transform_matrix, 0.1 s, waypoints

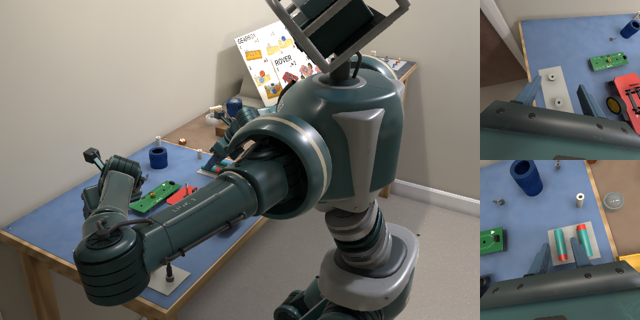R 476 -208 36, 59 0 -80, 0 -100 0, 40. L 452 249 134, 61 -27 -75, -42 -91 -1, 70. Base. Camera -287 881 745, 46 -75 -47, -85 -52 0
right matrix: 0.804 0.001 0.594 0.476 0.001 -1.000 0.000 -0.208 0.594 0.000 -0.804 0.036; gripper: 0.040
left matrix: 0.674 -0.420 0.607 0.452 -0.318 -0.907 -0.275 0.249 0.666 -0.008 -0.746 0.134; gripper: 0.070
base: 0.000 0.000 0.000

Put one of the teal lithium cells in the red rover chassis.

right matrix: 0.803 0.000 0.596 0.485 0.000 -1.000 0.001 -0.207 0.596 -0.001 -0.803 0.023
left matrix: 0.671 -0.419 0.612 0.452 -0.312 -0.908 -0.279 0.248 0.673 -0.004 -0.740 0.133
